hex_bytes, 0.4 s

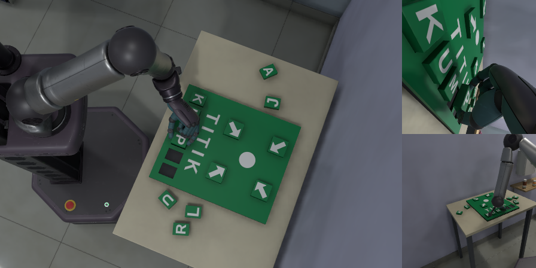R -64 1351 310, -27 67 -69, 93 -1 -37, 28, tips 15 16 124, 15 74 125, 7 45 63, -10 43 56, -22 42 51. Base. Camera 1395, 0 97 23, 100 0 0

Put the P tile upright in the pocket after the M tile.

81880E81F800800800DDC800800800800800800800800800800800800800800800800800800
